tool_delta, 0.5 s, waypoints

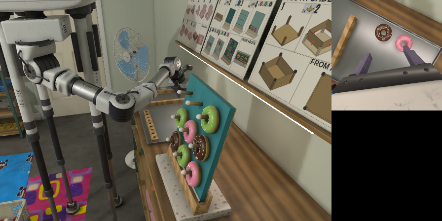R 98 502 1183, 34 89 32, 78 -7 -62, 89. Base. Camera 1430, -1 44 90, 100 2 0

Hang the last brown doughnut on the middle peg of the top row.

R551496597509493502500 B500500500
